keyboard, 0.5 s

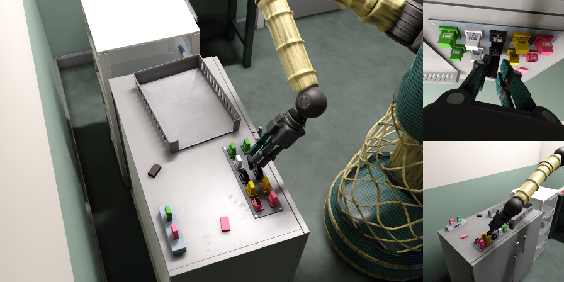R 161 1168 889, -56 80 -20, 16 -13 -98, 23. Base. Camera 1264, 1 78 63, 100 -2 0

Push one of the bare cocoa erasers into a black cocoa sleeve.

> d29 f10 w6 i4 q7 j9 x8
